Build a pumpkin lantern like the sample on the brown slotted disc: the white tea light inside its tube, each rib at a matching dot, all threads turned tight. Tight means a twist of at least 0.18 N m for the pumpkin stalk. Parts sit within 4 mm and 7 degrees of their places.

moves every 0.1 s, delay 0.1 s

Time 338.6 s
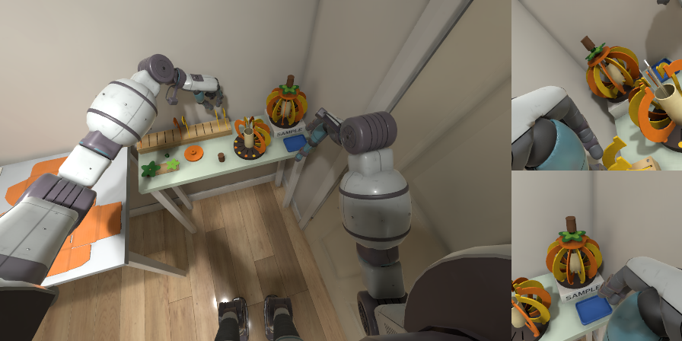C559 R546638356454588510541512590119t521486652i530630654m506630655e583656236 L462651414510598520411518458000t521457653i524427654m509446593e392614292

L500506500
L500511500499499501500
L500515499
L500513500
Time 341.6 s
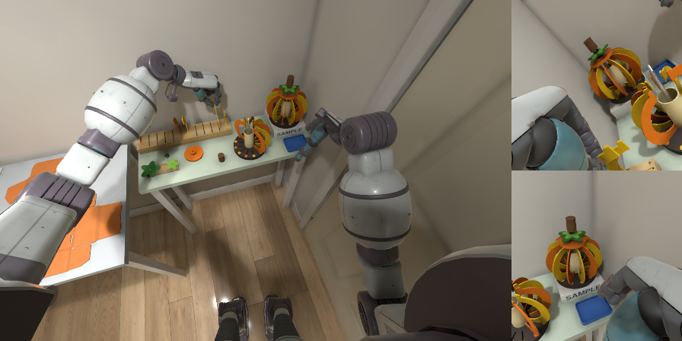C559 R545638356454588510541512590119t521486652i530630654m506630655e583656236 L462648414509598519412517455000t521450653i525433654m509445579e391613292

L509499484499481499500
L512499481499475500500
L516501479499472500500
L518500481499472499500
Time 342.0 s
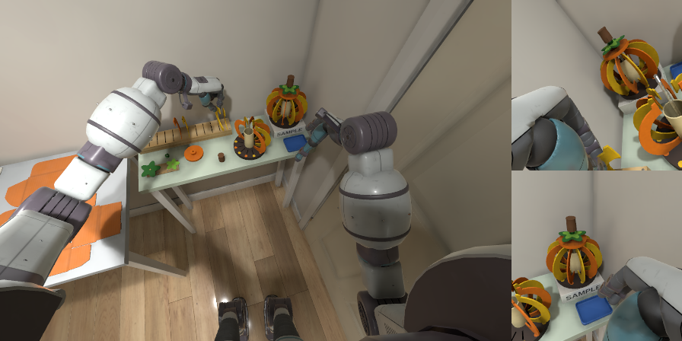C559 R546638356454588510541512590119t521486652i530630654m506630655e583656236 L466648407504598519429516431000t521450653i525433654m509444579e389618285

L519502482499472499500
L518503482499471500500
L517505482500471500500e537532485
L517505484500473500500
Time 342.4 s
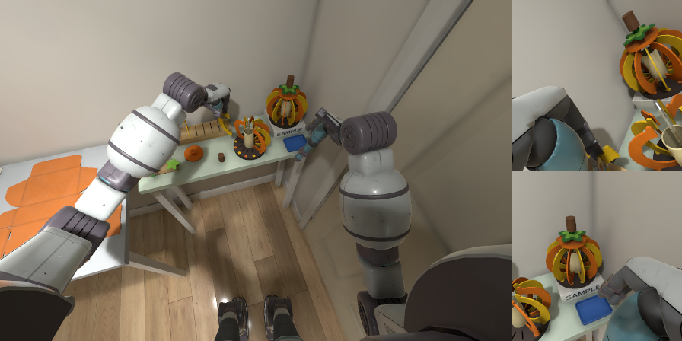C559 R546638356454588510541512590119t521486652i530630654m506630655e583656236 L473649399499598518463516408000t521450653i525433654m509444579e396629277

L516506488499476500500
L516504493500481500500
L516504495500489501500
L515505496
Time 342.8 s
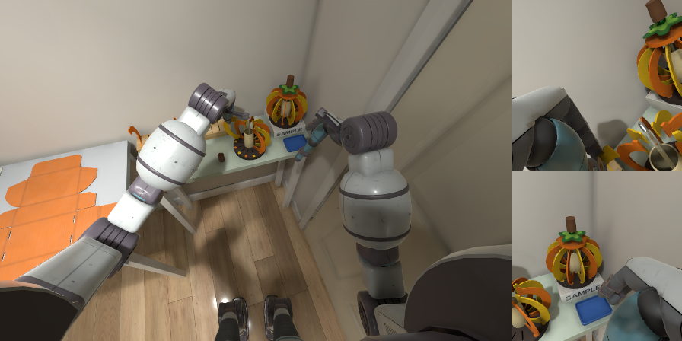C559 R545638356454588510541512590119t521486652i530630654m506630655e583656236 L479651395495598517493516402000t521450653i525433654m509444579e411639273

L510504497500499501500
L505505498
L501505500
L500504501
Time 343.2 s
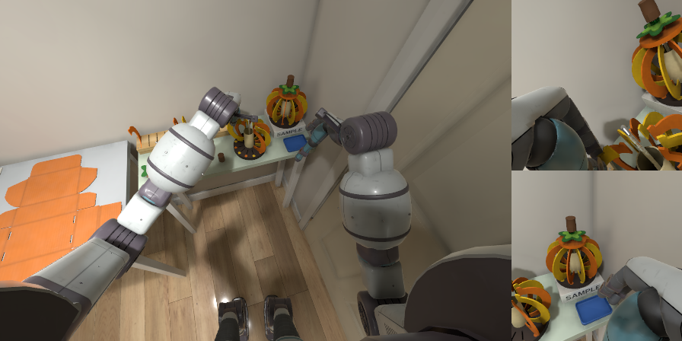C559 R545638355454588510541512590119t521486652i530630654m506630655e583656236 L483653393494598516495516401000t521450653i525433654m509444579e416641273

L501503500
L501502500
hold
L500501500
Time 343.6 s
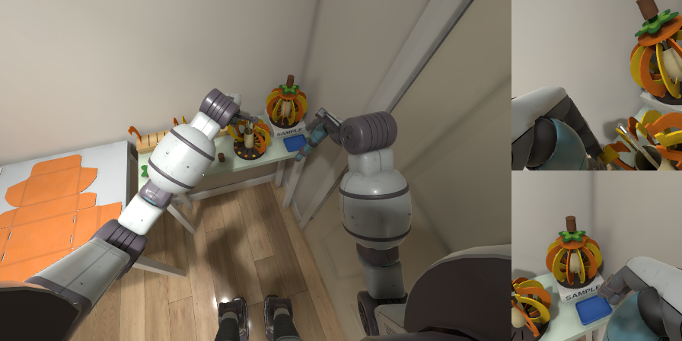C559 R545638355454588510541512590119t521486652i530630654m506630655e583656236 L483654394494598516495516401000t521450653i525433654m509444579e416641273

hold
hold
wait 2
L500500499
hold
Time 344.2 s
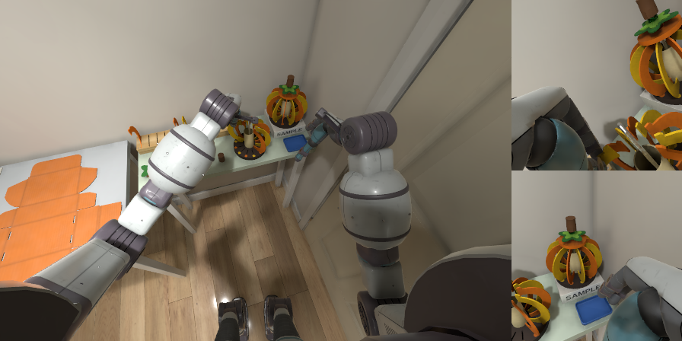C559 R545638355454588510541512590119t521486652i530630654m506630655e583656236 L483654394494598516495516401000t521450653i525433654m509444579e416641273

L500501499
L500502500
L500504500
L501504500t504484494
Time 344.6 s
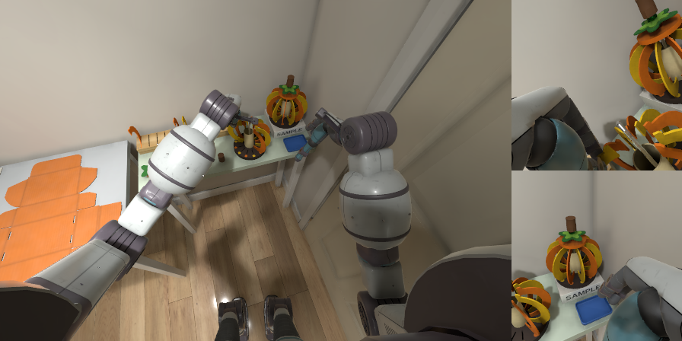C559 R545638355454588510541512590119t521486652i530630654m506630655e583656236 L483655393494598516495516401000t521450653i525433654m509444579e416641272

L502504500500499501500
L503504500500499502500
L503505499500499503500
L503505499500499504500
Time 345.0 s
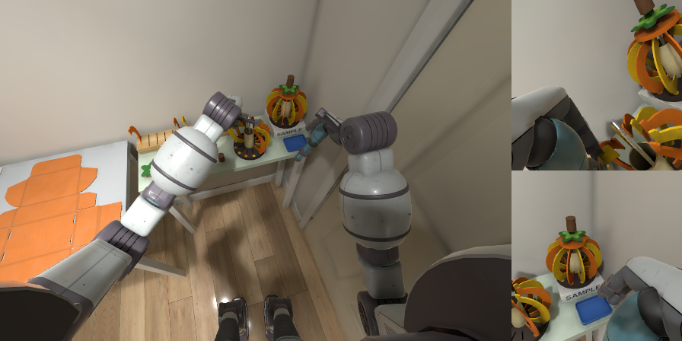C559 R545638355454588510541512590119t521486652i530630654m506630655e583656236 L484656393492598516495516401000t522450653i525433654m509444579e417641272

L503504498
L501503499t503485495i503515494
L500503499t501493498i501507498
Lt500501500i499500500
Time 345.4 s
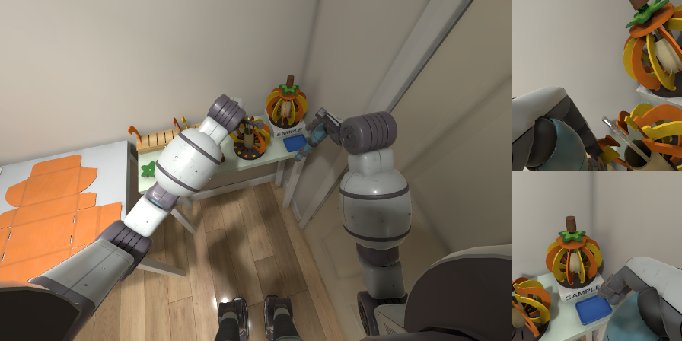C559 R545638355454588510541512590119t521486652i530630654m506630655e583656236 L484658393489598516496516401000t522450653i525433655m509444579e418642272

Li499499500
hold
Lt501500500i500499500
Lt501501500i500499500
Lt501503500i500497500
Li500497499
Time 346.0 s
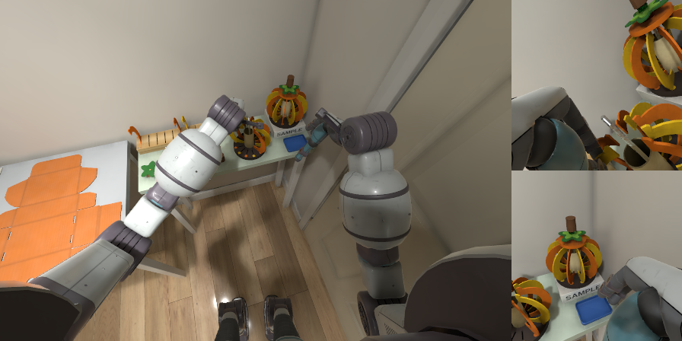C559 R545638355454588510541512590119t521486652i530630654m506630655e583656236 L484658393489598516496516401000t521452653i524430655m509444579e418642272

Lt500503500m500500501
Li500499500m500499504
Lt500502500m500502508
Lm500502510
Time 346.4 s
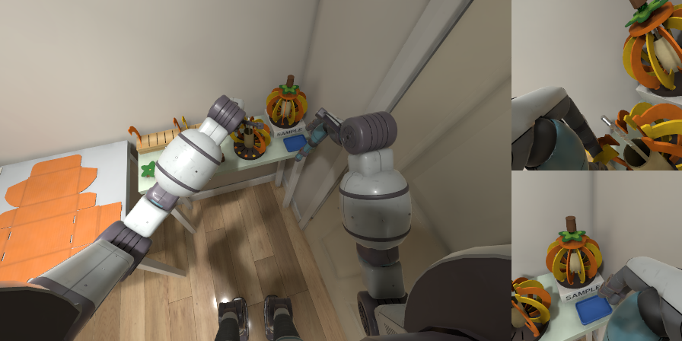C559 R545638355454588510541512590119t521486652i530630654m506630655e583656236 L484658393489598516496516401000t522455653i524427654m509444580e418642272

Lt500501500m500501506
Lm500500506
Li500499500
L499491501
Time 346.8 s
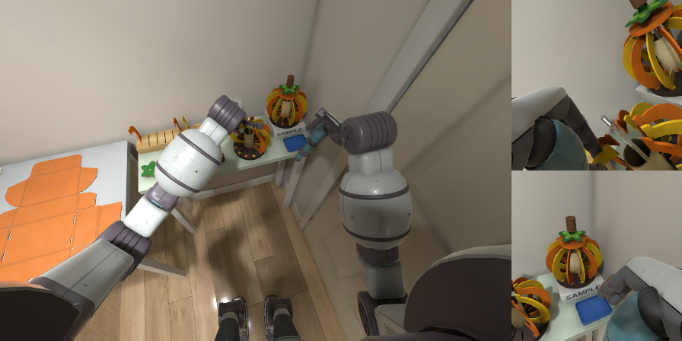C559 R545638355454588510541512590119t521486652i530630654m506630655e583656236 L484658393489598516496516401000t522456653i524427655m509445589e418642272

L497479501m500500502
L493471502500493498500e503495510
L489472502500482496500e514499509
L483479503500474494500
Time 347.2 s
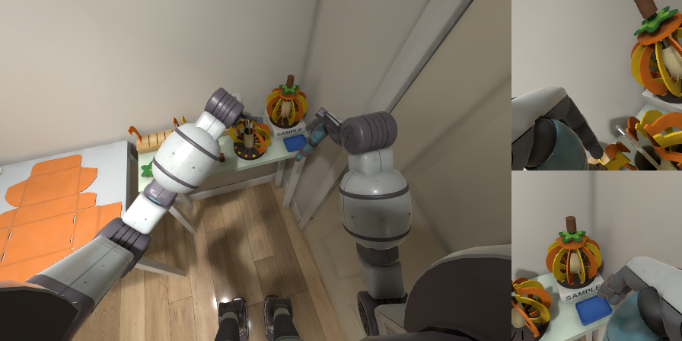C559 R546638356454588510541512590119t521486652i530630654m506630655e583656236 L483651393489598516499516401000t522456653i524427655m509445593e418641274

L477487504500471494500
L473496505500470494500e517503503
L471502504501470494500e504497507
L471506504502470494500e503498505
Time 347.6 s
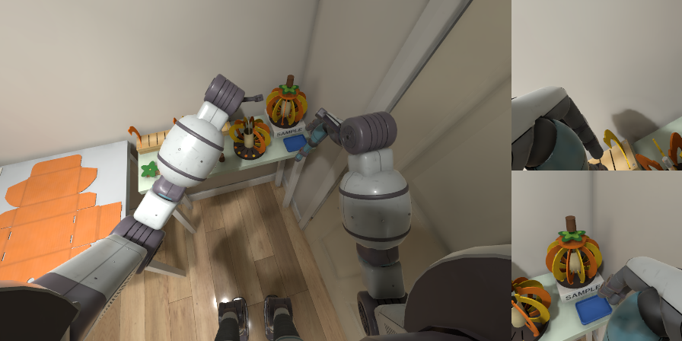C559 R545638356454588510541512590119t521486652i530630654m506630655e583656236 L474645395494599513538514409000t522456653i524426655m509445593e427642276

L471508504503470495500e511502502
L472508503504470495500e518504500
L472505503504470496500e519503501
L472501503505470496500e519501504
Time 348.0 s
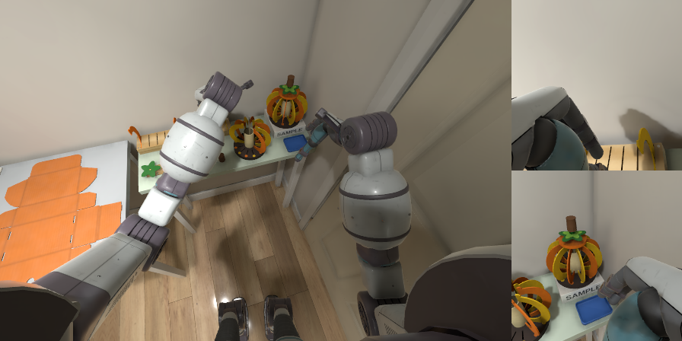C559 R546638355454588510541512590119t521486652i530630654m506630655e583656235 L462648396498599515574512433000t522456653i524426655m509445593e430642277

L472498503505470497500
L472497504506470497500
L473497505506471498500
L473499506506471499500
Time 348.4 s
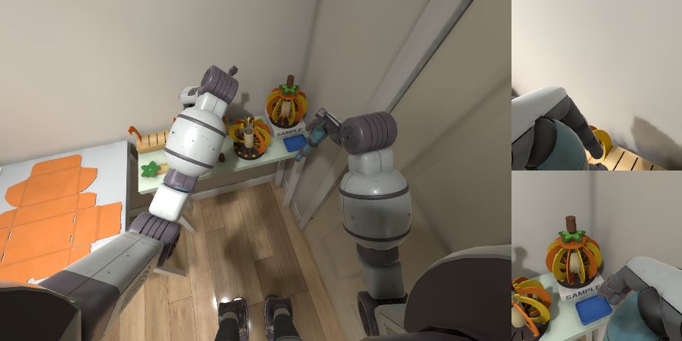C559 R546638355454588510541512590119t521486652i530630654m506630655e583656236 L451647398497598521595510471000t522456653i524426655m509445593e438642279

L474500507506470499500e516491516
L474502507507470500500
L474504507507471501500
L477507506506474501500
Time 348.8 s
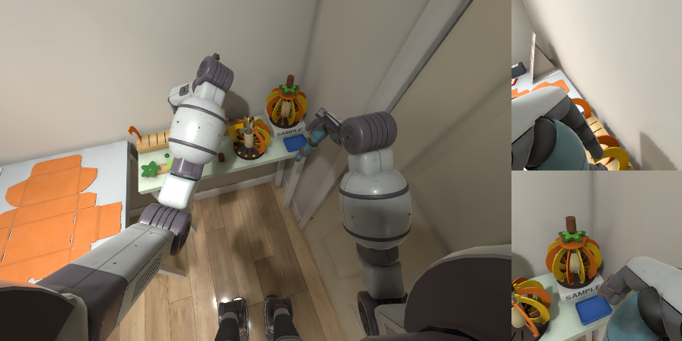C559 R545638356454588510541511590119t521486652i530630654m506630655e583656236 L439647401489595528599508513000t522456653i524426655m509445593e445639285

L482507505505477502500
L488508503503483502500
L494511502502489501500
L497509501
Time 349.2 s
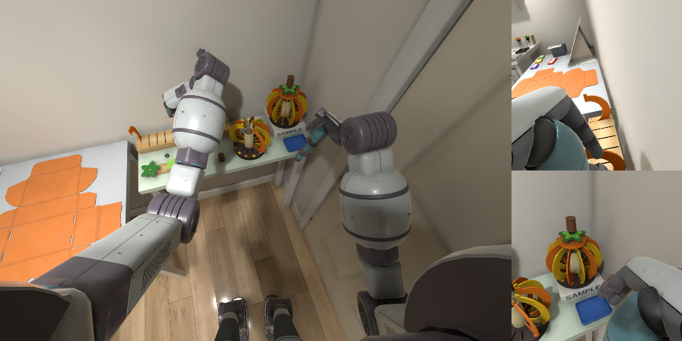C559 R545638356454588510541512590119t521486652i530630654m506630655e583656236 L431650403478593529589507545000t522456653i524426655m509445593e451635291

hold
hold
L500500500500500500500
hold
L500503500
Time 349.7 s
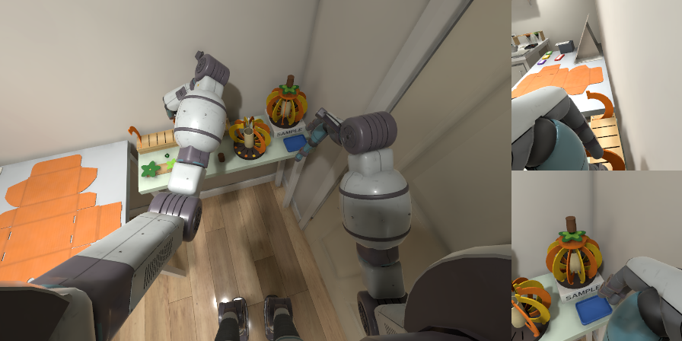C559 R546638356454588510541512590119t521486652i530630654m506630655e583656236 L430652403477593529587507549000t522456653i524426655m509445593e452635292

L500508500500499500500
L500513500
L500514500
L500512500
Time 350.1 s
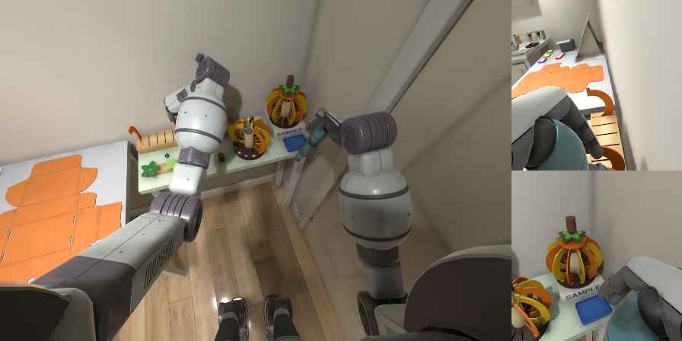C559 R546638356454588510541512590119t521486652i530630654m506630655e583656236 L430655403477593529587507549000t522456653i524426655m509445593e453635291

L500508500
hold
hold
Lt500499500i500501500
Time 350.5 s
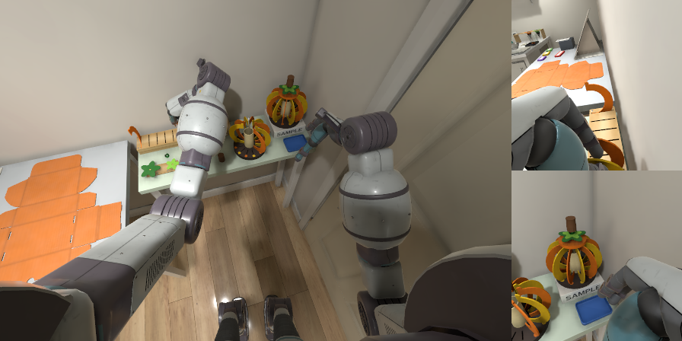C559 R545638356454588510541512590119t521486652i530630654m506630655e583656236 L430658403476593529587507549000t522456653i524426655m509445593e453636290

L500501500t500496500i500504500
hold
Lt500496500i500504500
Lt499496500i500504500
Li501504500
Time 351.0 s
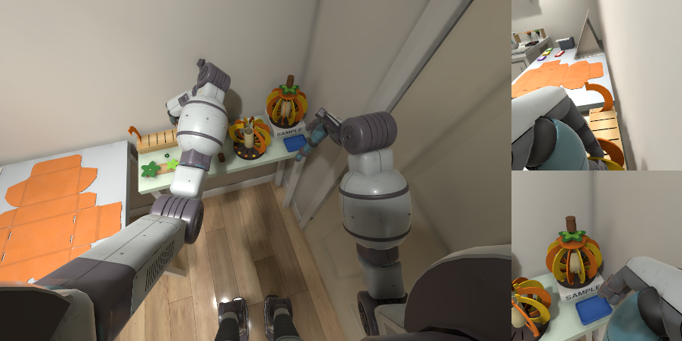C559 R545638356454588510541512590119t521486652i530630654m506630655e583656236 L430659403476593529587507549000t522453653i524430655m509445593e453636290

Lt500500499i500501500
Lt501494497i501507497m500500498
Lt502487495i502513495m500501496
Lt502483494i503515493
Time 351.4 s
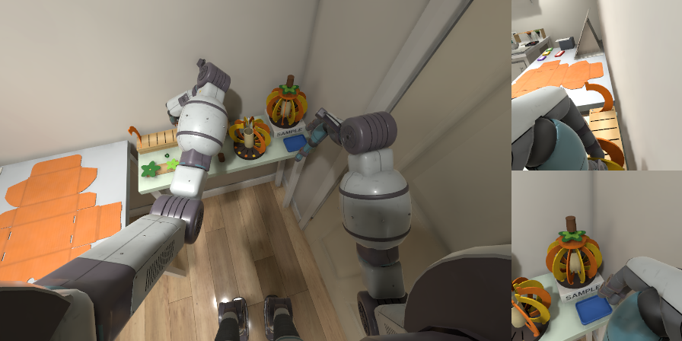C559 R545638356454588510541512590119t521486652i530630654m506630655e583656236 L430659403477593529587507549000t522452652i525433654m509445592e453636290

L500498500i503514494m500500496
L500493500t502485495m500500496
L500487500m500500496
L499481500m500500496
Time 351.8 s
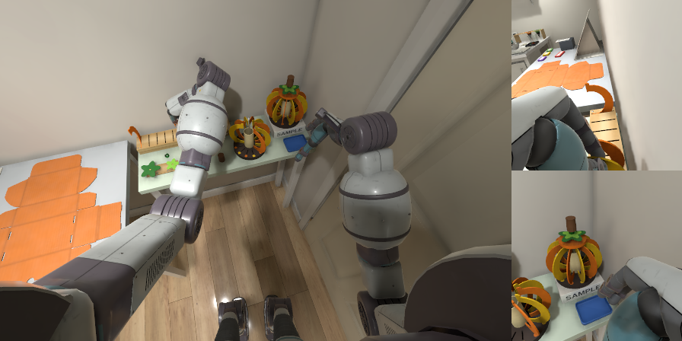C559 R545638356454588510541512590119t521486652i530630654m506630655e583656236 L430657403477593529587507550000t522450652i526433654m509446587e453636290

L499479500m500500496
L500483500e504497504
L500490500m500500496e507498502
Le505499501
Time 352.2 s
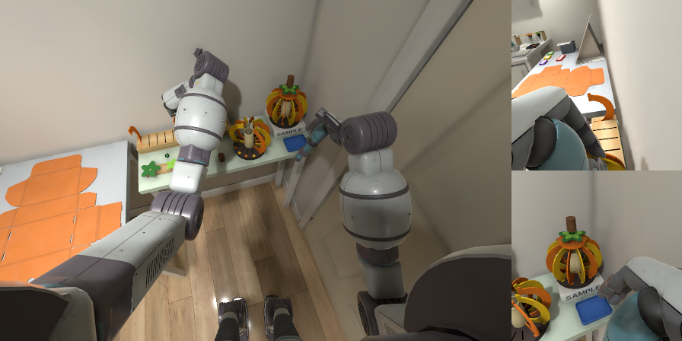C559 R546638356454588510541512590119t521486652i530630654m506630655e583656236 L430649403477593529587506549000t522450652i526433654m509446582e453635292

L500499500
Lm500499498
hold
L501500500500502500500
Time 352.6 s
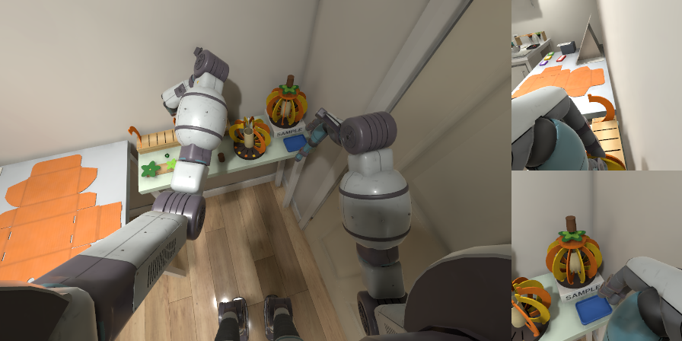C559 R546638356454588510541512590119t521486652i530630654m506630655e583656236 L430649403477593529587507550000t522450652i526433654m509445579e455634292

L506500497499507500500e491507492
L511500493499514500500e486513484
L516500490500521500500e484519473
L521499488500527499500e479520468
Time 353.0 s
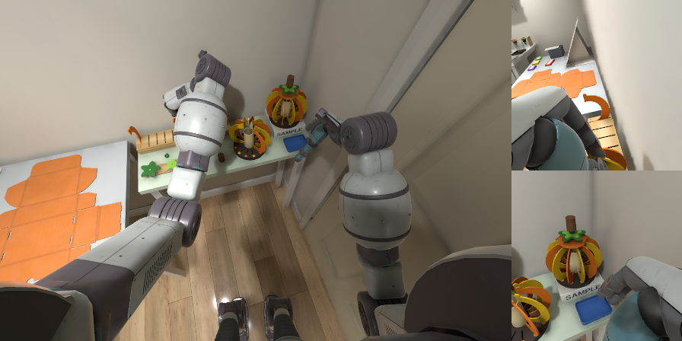C559 R545638355454588510541512590119t521486652i530630654m506630655e583656235 L433649401480593531593507537000t522450652i526433654m509445579e452637289

L523501487500530499500e471519467
L523502487499531499500t503486495m500499500e470516468
L523502487499531499500e473514469
L523501488500530499500e474511470
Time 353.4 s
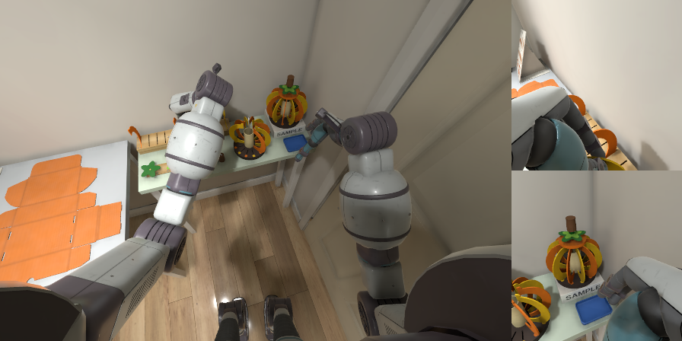C559 R546638356454588510541512590119t521486652i530630654m506630655e583656236 L443649396495594535600507495000t522450652i526433654m509444578e441645276

L523503487500530499500e468508473
L522502488500531499500e461503477
L522503488499531499500e461501479
L522502488499531499500e465499481
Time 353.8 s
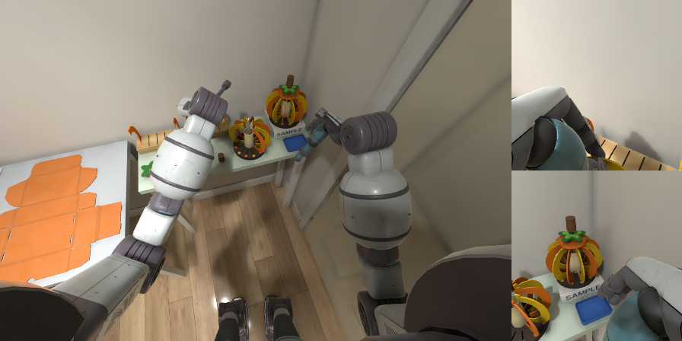C559 R545638355454588510541512590119t521486652i530630654m506630655e583656236 L453650391510594533588507453000t522450652i526433654m509444579e428648265

L523502488499531499500e467497482
L522502488500531499500e467494485
L523501489500531499500e467492489
L523502488499531499500e467490494
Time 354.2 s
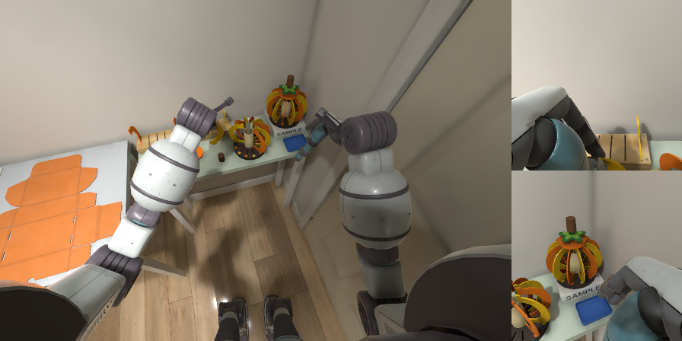C559 R545638356454588510541512590119t521486652i530630654m506630655e583656236 L464651386522594525560507420000t522450652i526433654m509444579e414647259

L522501489499530499500e468488498
L522499490499530499500
L524499490499531499500
L524499490500531499500t504486495
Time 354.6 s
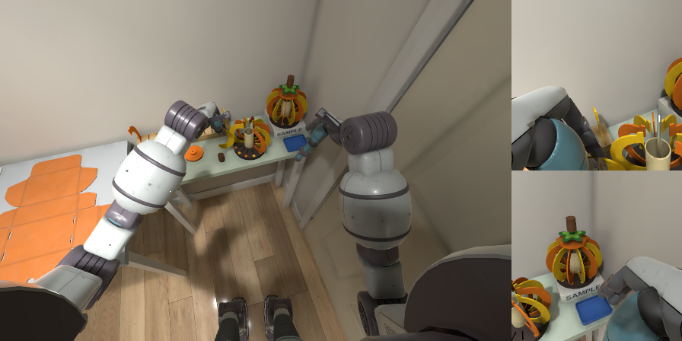C559 R546638355454588510541512590119t521486652i530630654m506630655e583656236 L474651380529595512520506402000t522450652i526433654m509444579e402642258

L524499490500531499500
L524498491499531499500
L524498491499531499500
L524499492499530499500
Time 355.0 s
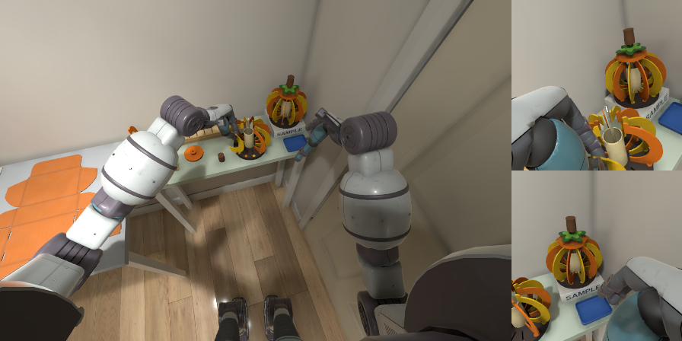C559 R546638356454588510541512590119t521486652i530630654m506630655e583656236 L485651375530595498476506403000t523450652i526433654m509444579e393635263

L525499493499530499500
L527498494499531499500
L527498496500531499500
L526499500500529499500
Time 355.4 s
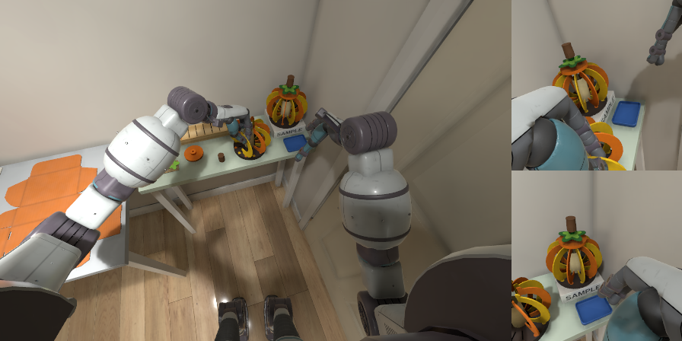C559 R546638356454588510541512590119t521486652i530630654m506630655e583656236 L496651370526595485437505423000t523450652i526433654m509444579e391628273

L518501507499525499500
L510502514499520500500
L502503518500512500500
L498503517
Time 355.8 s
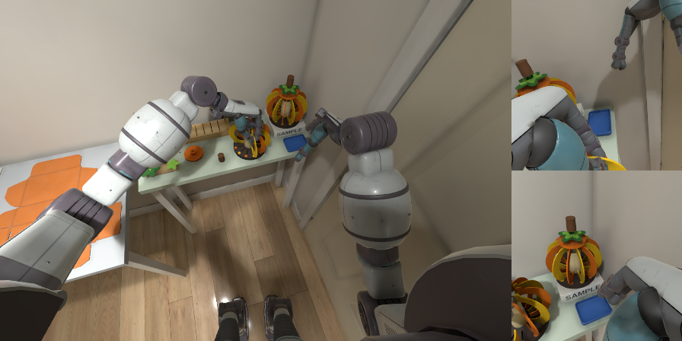C559 R545638355454588510541512590119t521486652i530630654m506630655e583656236 L502652373520595477415505448000t523450652i526433654m509444579e398623286

L497504510
L498503504
L499504501500500500500
L500504501
